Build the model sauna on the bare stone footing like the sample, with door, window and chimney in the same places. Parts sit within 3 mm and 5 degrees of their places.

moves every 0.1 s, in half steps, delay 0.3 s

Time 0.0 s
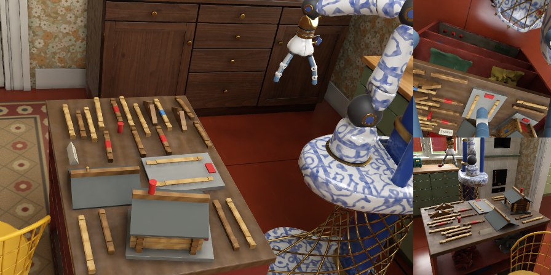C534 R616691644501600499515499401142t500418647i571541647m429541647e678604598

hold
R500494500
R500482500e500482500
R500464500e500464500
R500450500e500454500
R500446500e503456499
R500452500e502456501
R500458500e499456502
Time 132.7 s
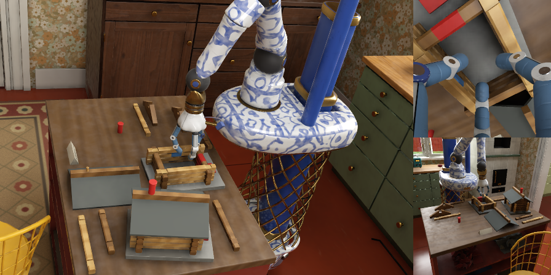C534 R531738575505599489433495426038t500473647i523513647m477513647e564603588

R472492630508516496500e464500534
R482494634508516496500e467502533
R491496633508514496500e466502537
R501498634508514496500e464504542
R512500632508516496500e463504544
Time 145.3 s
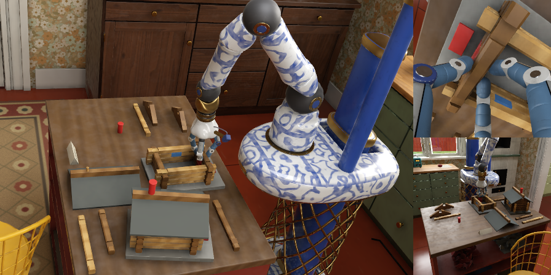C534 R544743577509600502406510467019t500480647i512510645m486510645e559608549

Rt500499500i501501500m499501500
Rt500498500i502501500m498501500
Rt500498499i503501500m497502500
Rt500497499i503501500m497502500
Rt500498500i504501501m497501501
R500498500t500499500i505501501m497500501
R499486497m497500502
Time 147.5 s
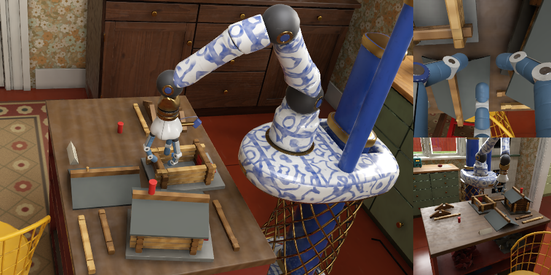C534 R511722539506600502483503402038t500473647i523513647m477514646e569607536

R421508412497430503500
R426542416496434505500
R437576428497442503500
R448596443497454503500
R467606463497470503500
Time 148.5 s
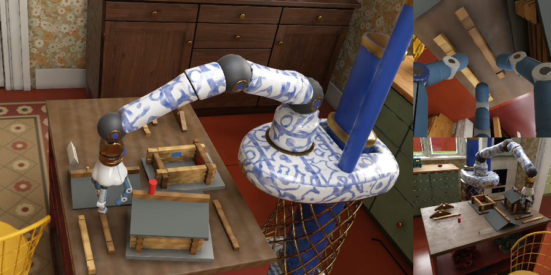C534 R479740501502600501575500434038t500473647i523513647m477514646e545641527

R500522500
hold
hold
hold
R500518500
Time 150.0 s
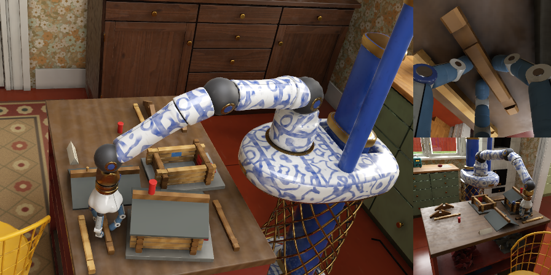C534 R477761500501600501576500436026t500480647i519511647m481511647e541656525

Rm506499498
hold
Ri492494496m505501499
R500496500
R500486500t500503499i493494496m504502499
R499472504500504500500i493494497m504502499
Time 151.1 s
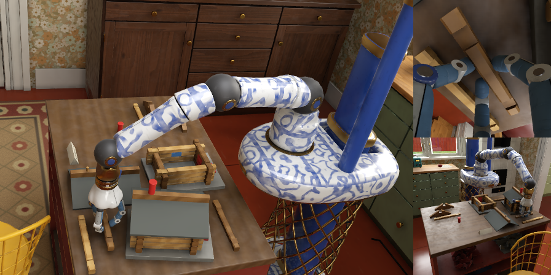C534 R477756501500600501574500432022t500482646i518510647m484509645e542652526

R479452582500572500500e503464522
R485450577499574502500e505464517
R491452573499574502500e507464515
R498460571500574500500e507468515
R503470569500574500500e509472512
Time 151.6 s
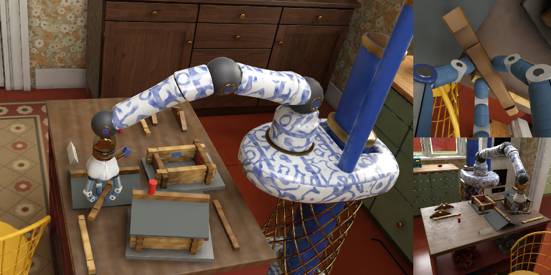C534 R471745519500600500530500405022t500482646i518511647m484508645e541643532

R509476565500574500500i494495497m503501499e510474508
R516480561498574499500e513474505
R522482557497574501500
R528486553500574500500
R536490549500574500500
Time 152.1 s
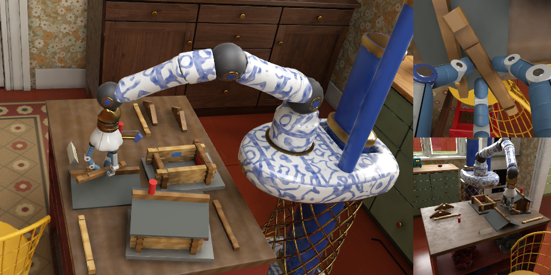C534 R471736537499600500464500407022t500482646i518511647m484508645e543635535

R541498547498574499500
R548502545497574501500e520478490
R553502540497572501500e524480485
R559502536498574499500
R564502534498574499500
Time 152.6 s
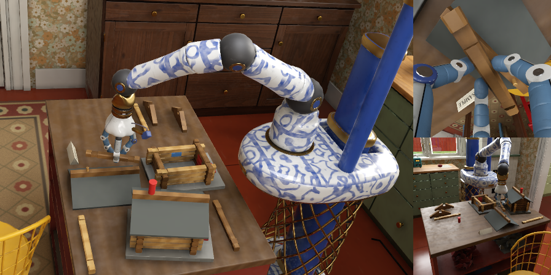C534 R478733550498600499413498450022t500482646i518510647m484508645e547628536

R572502530498574499500
R578504526498572499500
R577506521498568499500e531478484
R571508515498560499500i494495497m504502499e527484484
R562516512498548499500e519490488
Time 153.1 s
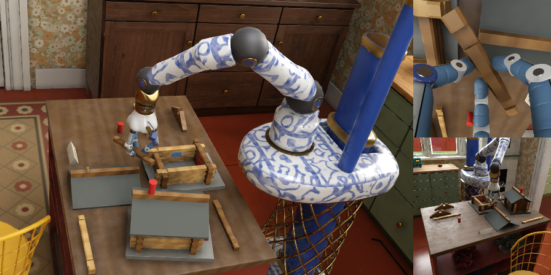C534 R494734560496600499401497515022t500482646i518510647m484508645e554621533

R550522509498536499500
R530528505498522499500
R513528500i493496497m502499499
R502518501501502498500
hold
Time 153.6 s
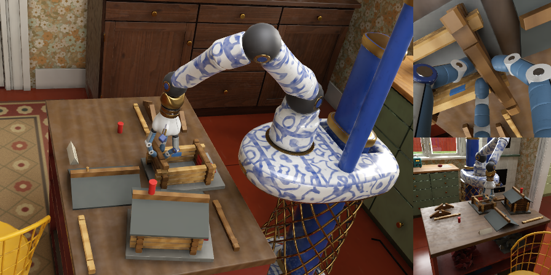C534 R511737564496600499420497560022t500482646i518510647m484509645e560617530

R500500500
hold
hold
R499502502497498501500
R497506501497496503500
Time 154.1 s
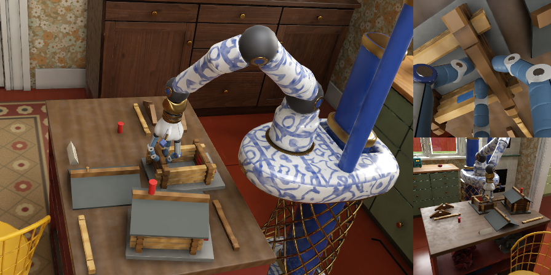C534 R513741564496600499423498564022t500482646i518511647m484508645e558619530

R497506501497498503500
R501504498m503501499
R500504500
R500504500
R500504500
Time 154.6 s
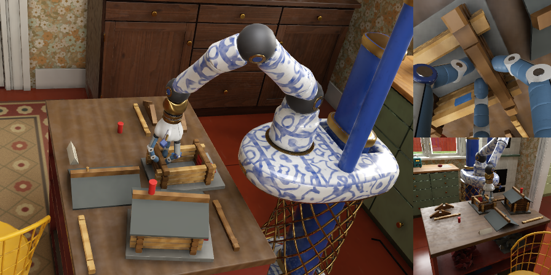C534 R513742564495600497422498562022t500482646i518511647m484508645e557619532

R502504501
hold
hold
hold
R499502502
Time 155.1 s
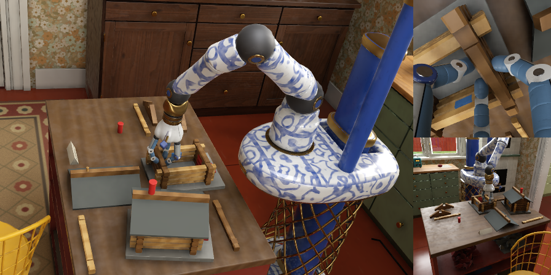C534 R513743564495600497422498562022t500482646i518511647m484508645e557619532

R499502502500502500500i494495497m504502499
R499502502
Ri495496498m503501500
Rt500501500i498499499m501500500
R500500500t500499500i500501500m499500500
Rt500498500i501501500m498500500
Rt500497500i501501500m498501500
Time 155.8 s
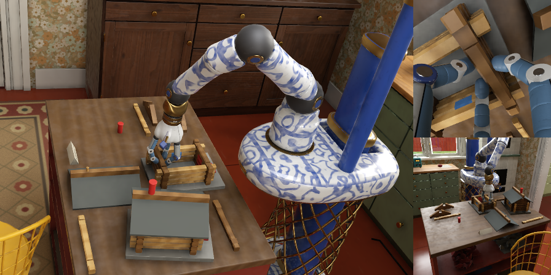C534 R513744564495600497422498563022t500482646i519510647m484509645e556620532

Ri502501500m497502500
Rt500498500
Rt500498500
R500498500t500498501m499501501
R499486502500498500500t500498500m499501501
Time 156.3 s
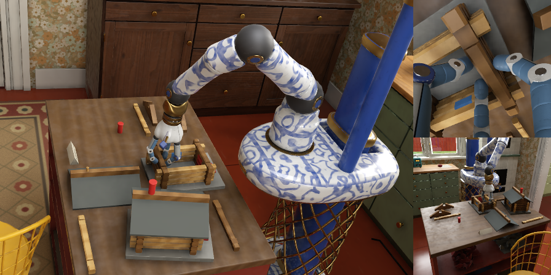C534 R513744564495600497422498563027t500479646i520512647m482509645e556620532

R497472508500496500500t500496500i502501499m496503501
R492466527501490498500t500496500
R484470550501480496500
R473474580504470495500e473504535
R466476600505460493500e460512547
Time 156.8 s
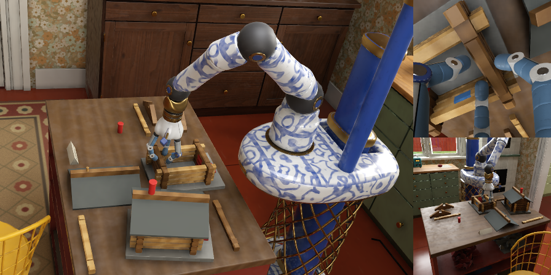C534 R512740565495600497421498561034t500475646i522513647m479512646e557618533

R463488614505454493500e446524561
R460504622503452492500
R460524622503452492500
R462536618503454492500
R462540616503454492500e444564580
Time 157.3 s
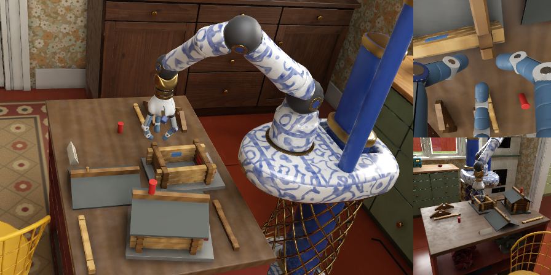C534 R505735589501600499406501533037t500473646i523513646m477513646e549619544

R462542616503454492500
R463542610501456492500
R465538602500460494500
R471532587499464496500
R477528570501470496500
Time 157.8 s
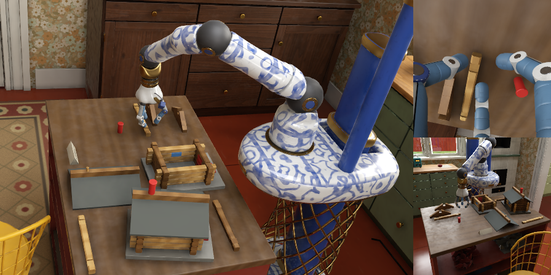C534 R494745619509600502401509492038t500473646i523513646m477513646e534634566

R483526547501480498500
R488524528500490500500
R494514511
hold
R500500500
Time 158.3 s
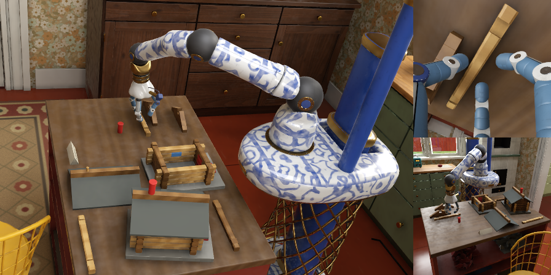C534 R488752638513599504407514466038t500473646i523513646m477513646e529649584

hold
R500504500
R501518498
R500532500t500502500i498499500m502499500e494526498
R500536500t500504500i496498500m503498500
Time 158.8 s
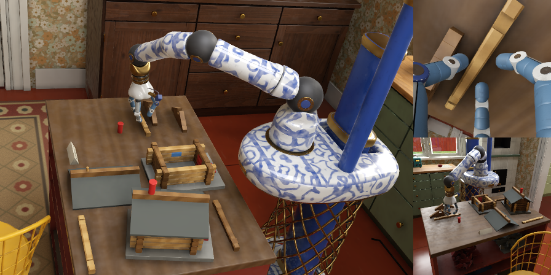C534 R488754639513599504407513465038t500473646i523513646m477513646e528651586

R500530500
R500516500t500504500i496498500m503498500
Rt500504500i496498500m503498500
Rt500504500i496498500m503498500
Rt500499500i496498500m504498500
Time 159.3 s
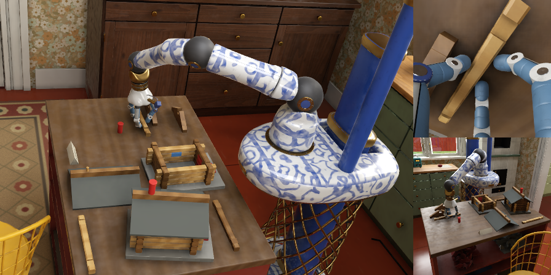C534 R488761639513599504407513466031t500477646i520512646m479512646e527656586

Ri496497500
Ri496497500m504498500
Ri496497500m504498500
Ri496497500m504498500
Ri501500500m504497500
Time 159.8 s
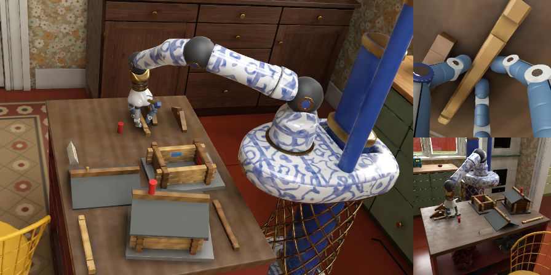C534 R488761639513599504407513466025t500477647i516510647m483510646e527657586

Ri501500500m504497500
Rm504497500
Rt500501500m505497500
Rm505496500
Ri499499500m502498499
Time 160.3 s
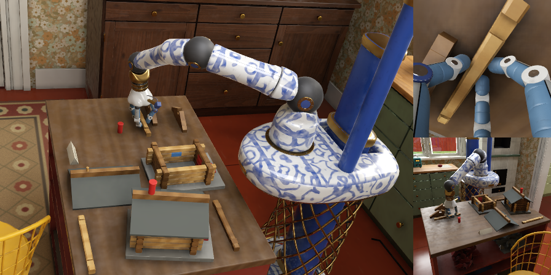C534 R488761639512599504407513466021t500476647i514509647m487508647e527657586

Rt500506498i495497498m504496497
Rt500509496i491495495m507495494
Ri492495496
Rt500509497i495496497m506494496
Rt500507498i496496498m505494497
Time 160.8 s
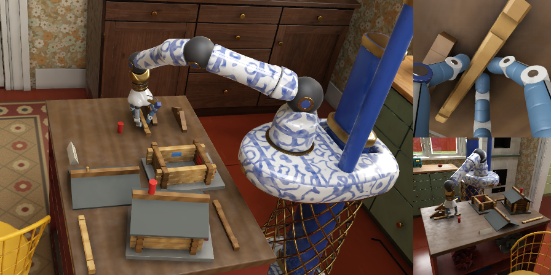C534 R488761639513599504407513466017t500476647i512507646m490506647e527657586

hold
hold
hold
R500486500500498500500
R501470498i498497499m503495498
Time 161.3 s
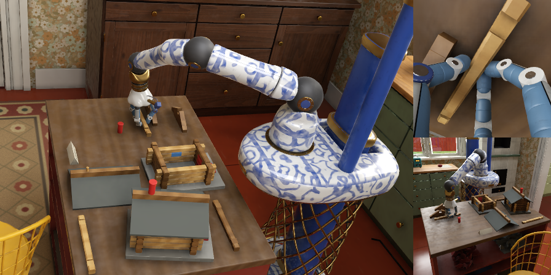C534 R488761639513599504407513466013t500477647i508507644m494506645e527657586

R509460488500494500500t500507498i499497499
R516458472500486500500
R532458448499472502500t500506498
R545456427497460501500
R556452410497450501500m502495498e539400433
R561450401497444501500e550400433
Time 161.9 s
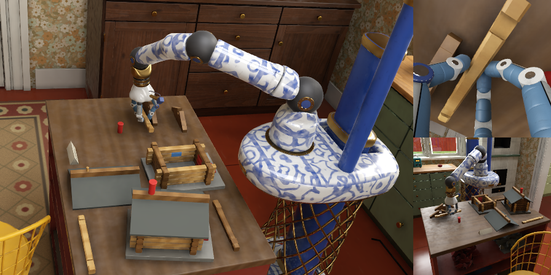C534 R489754636512599505409513461013t500477647i508507645m494507645e528649583

R564450398497444501500e560402439
R564450398497444501500
R564452398500442500500
R565456396500442500500
R566466394500440500500
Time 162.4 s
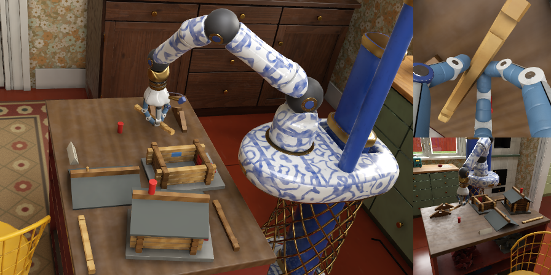C534 R504742614506600507434509426013t500476647i508507645m494506645e540624567

R566478392503440499500i499497499
R567488390503440499500e571460457
R566496392503440499500
R561502401503444499500
R555508411504450499500
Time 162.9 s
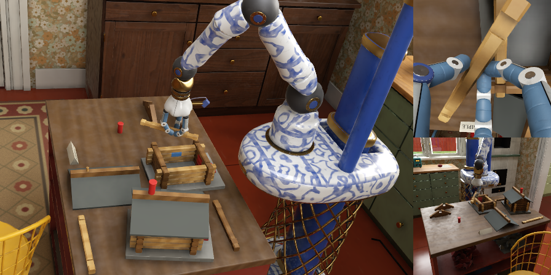C534 R521733587500600509480509402013t500476647i508507645m494506645e561604557

R543516428503462499500
R532522448503472499500
R516528472500484500500
R509528488
R503516497498498499500
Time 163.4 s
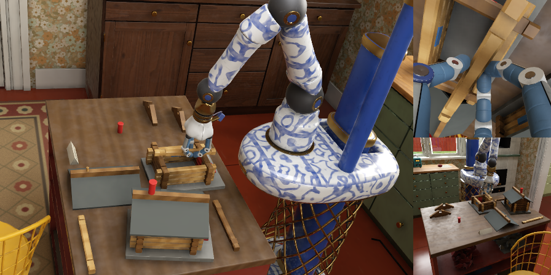C534 R536734564495599512526513404013t500476647i508507645m494506645e574599547

hold
R500500500
hold
hold
R500502500502502501500
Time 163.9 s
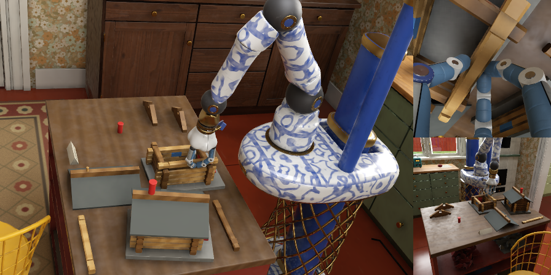C534 R538739560495599512534513407013t500476647i508507645m494506645e571601545

R500504500
R498506499
R498504499
R500504500
R500504500
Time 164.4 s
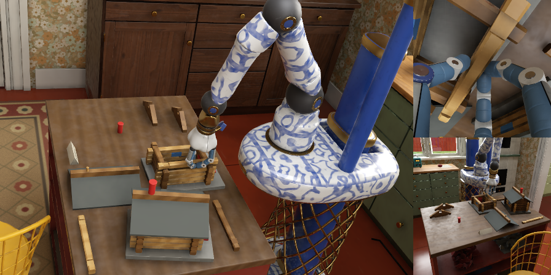C534 R538740560495599513533514407013t500476647i508507645m494506645e570602545

R500504500
R500504500
hold
hold
Ri500497499m501494498
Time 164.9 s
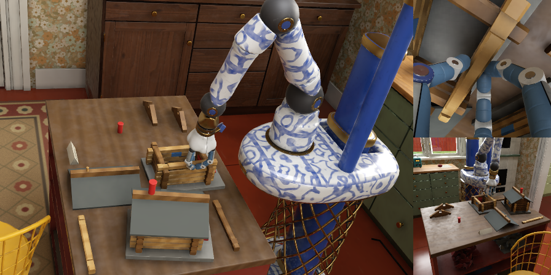C534 R538741560495599513533514407013t500476647i508507645m494506645e569603544

hold
R500500500
Ri499498499m503496498
R500502500500502500500
Rt500506498i501499500m500498499
Rt500504499i506502502m493501501
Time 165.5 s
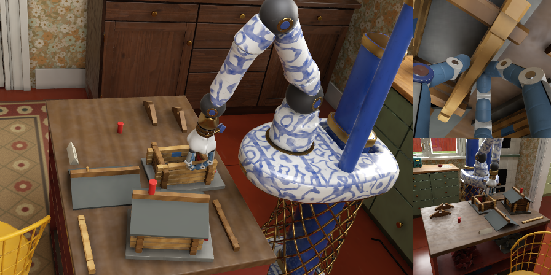C534 R538741560495599513533514407013t500476647i509506645m493506645e569603544

Rt500500499i512505502m486505501
Rt500499499i512505502m485505501
Ri511505501m486505501
Ri504502500m493503500
Rm499501500
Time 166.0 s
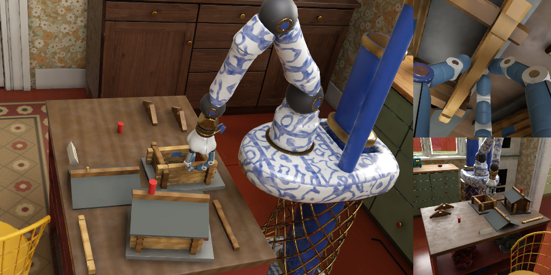C534 R538741560495599513532514406023t500477647i515510646m486509646e568603544

R498498499
R498486499m502499500
R492474497500498500500t500497500i502501500m498501500
R477470492500496500500m498501500
R456472486498494499500
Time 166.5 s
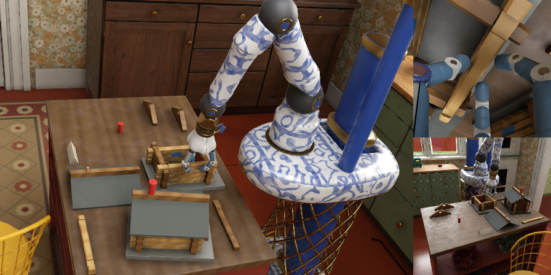C534 R538741560495599513532514406034t500476646i522513647m478513646e568603544

R432476476497490501500e496506492
R413480464496486501500e483516488
R398482453496482501500
R392484446496482501500
R395484439496482501500
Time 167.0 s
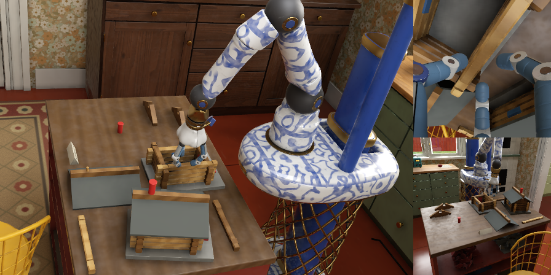C534 R527734555494599511537512408038t500473646i524514647m477514646e572601544

R397486431495482502500
R402488424495480502500
R406488419495480502500e462544476
R412488415494480504500e465548473
R418492409494480504500
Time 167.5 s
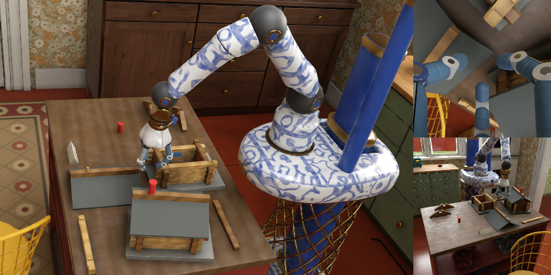C534 R500730539493600506552509415038t500473646i524514647m477514646e563609540

R424498403494480504500
R430510400494482504500
R441538404495484502500
R451564412495486502500
R460578422496486505500
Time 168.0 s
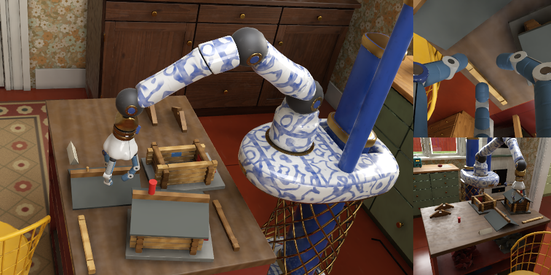C534 R478728516491600501566507425038t500473646i524514647m477514646e553623533

R469576433496488505500
R478568443497492503500
R482556455497494503500
R487544470
R493534485497498501500
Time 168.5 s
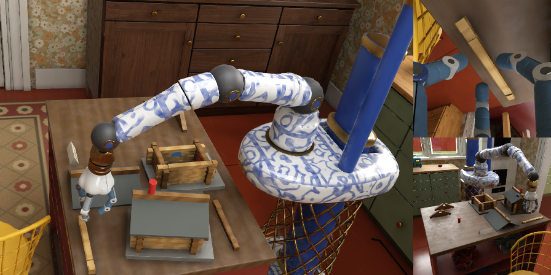C534 R468745495489599498575506434038t500473646i524514647m477514646e543647527

R498520495
R499506497
hold
hold
R500518500
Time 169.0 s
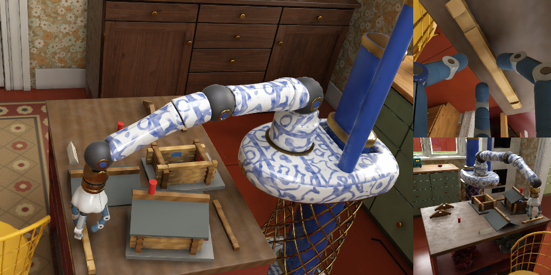C534 R465754490489599497576506435038t500473646i524514647m477514646e540661526

R499536497t500502500i498499500m502499500
R499540497t500504500i496498500m504498500
R498528499
R500514500t500504500i496497500m504498500
Rt500504500i496497500m504498500
Rt500504500i496498500m504498500
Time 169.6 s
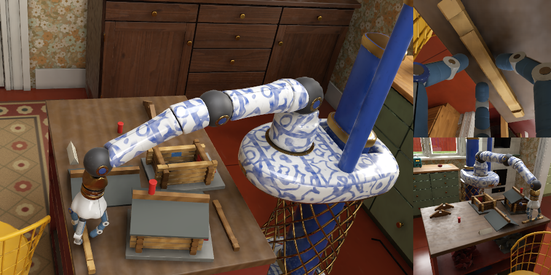C534 R465759489489599496576506435035t500474646i522513647m478513646e539666526

Rt500504500i499500500m504497500
Rt500504500m504497500
Rt500505500m505497500
Rt500499500m505498500
Rm506498500
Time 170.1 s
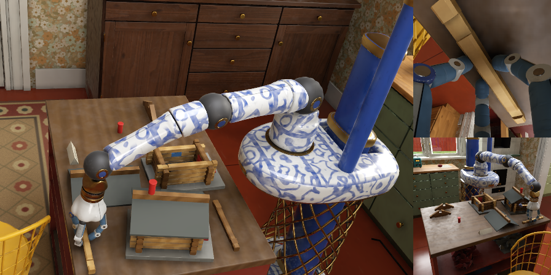C534 R465761489489599496576506435026t500480646i519511647m482510647e539668526

Rm506497499
Rm507497499
Rm507497499
Rt500502499i496498498m505499497
Rt500506498i491495496m508497495
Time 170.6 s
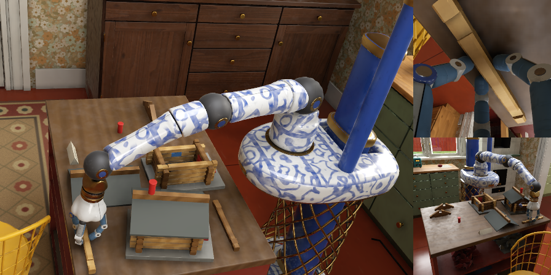C534 R465761489489599496576506435023t500480647i520511647m486507648e539668526

Rt500507497i489494495m510496493
Rm509496495
hold
Rm508499497
hold
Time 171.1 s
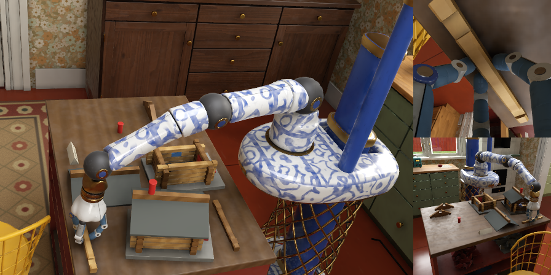C534 R465761489489599496576506435017t500484645i520510647m490503646e539668526

Rm508501497
hold
R500498500t500501500i490496496m507501497
R499486502
R501472504500502500500i491496497m506502498
R503462516498506499500
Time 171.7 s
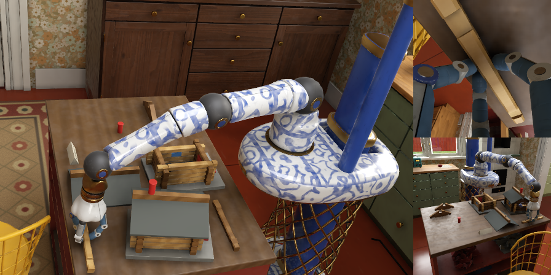C534 R465761489489599496576506435015t500485644i520510647m491501645e539668526

R507458532498512499500t500501500
R511450557497520497500t500499500e512416509
R516440578497528497500
R522432593498534495500
R527430601498538495500t500501500i491497497m505502499
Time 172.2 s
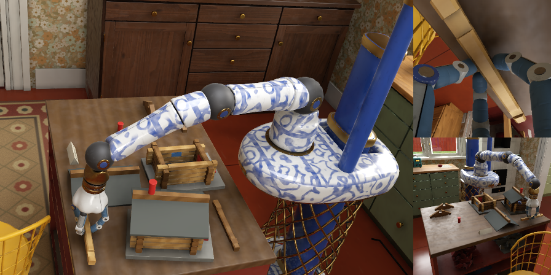C534 R466754492489599496573505432015t500485645i521510647m491502645e540658527

R534438608496542494500t500501500m505500498
R538448612496544492500
R545464616496546492500i492497497
R551480618496548492500m506501498
R557488618496550492500e523452538
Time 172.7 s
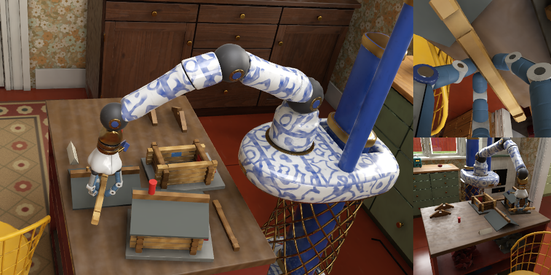C534 R472738516490599495549501413016t500485645i520510647m490502646e545633534

R563490614497550490500
R570490608497550490500
R574492607499550491500
R580496603499550491500
R583502600499548491500i492496497
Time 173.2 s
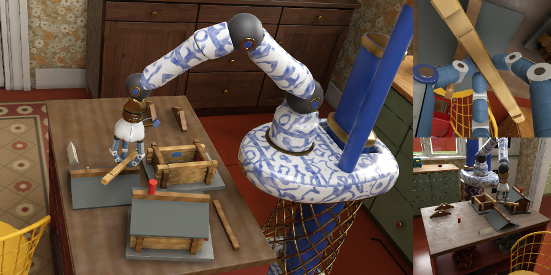C534 R485732545494600494509495400016t500484645i520510647m490502645e551617546

R587504595498548493500e518474534
R591506590498548493500e516476531
R589506579499544491500e514480531
R580510567501538492500e513486530
R564516553500530494500m506502498e504496525
